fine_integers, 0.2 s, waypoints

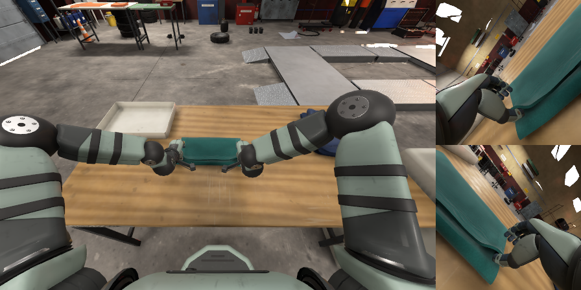R 533 -93 839, 34 0 -94, 94 0 34, 40, tips 13 13 105, 17 66 105, 3 65 105, -10 65 102. L 541 159 839, 34 1 -94, -94 -1 -34, 41, tips 12 -13 104, 17 -66 105, 3 -66 105, -11 -66 102. Base. Head 0 50. Camera 132 1 1378, 64 0 -77, 0 -100 0
53306,-9346,83928,20351,20388,3561,4033,1263,1266,10461,1736,6593,10526,327,6526,10532,-1042,6547,10195,54099,15950,83949,-20373,20227,-3530,4064,1249,-1258,10446,1743,-6572,10535,300,-6590,10544,-1059,-6589,10215,0,0,0,-23,8711

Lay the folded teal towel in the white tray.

52952,-9317,83896,20706,20745,2971,4065,1254,1185,10467,1755,6536,10541,329,6546,10528,-1033,6590,10186,53665,15982,83813,-20729,20585,-2924,4025,1255,-1274,10445,1739,-6565,10538,310,-6585,10531,-1052,-6632,10205,7,1,0,-44,8690
